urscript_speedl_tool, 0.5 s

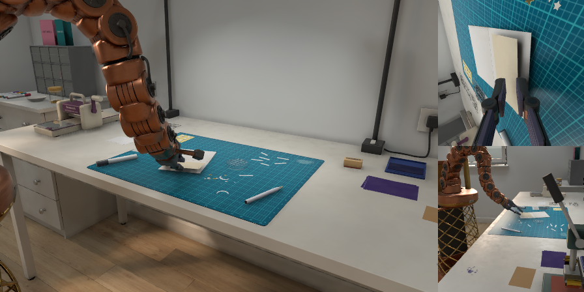R -122 375 939, 17 61 77, -13 79 -60, 14. Camera 1157, 0 32 95, 100 0 0

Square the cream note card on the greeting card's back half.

speedl(in_tool([0.001, -0.023, -0.083, -0.14, 0.00, 0.00]), a=5)
rq_move(112)
